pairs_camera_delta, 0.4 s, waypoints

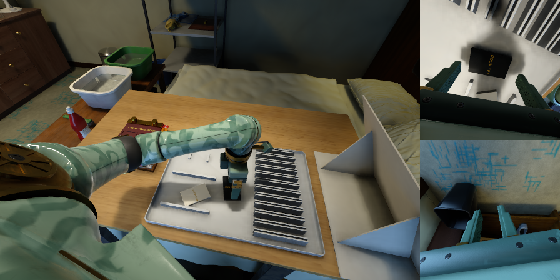R 313 914 374, 38 76 52, 4 -58 81, 30. L 72 125 605, -1 70 72, 0 72 -70, 100. Base. Head 39 46. Camera 1360, 0 -70 -72

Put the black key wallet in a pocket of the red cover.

L: position x=-1 y=+25 z=+27 rotation rx=+0.5 ry=+0.3 rz=-0.3 | base forward=+0 left=+0 turn_left=+0.0 | head pan=-0.1 tilt=+0.1
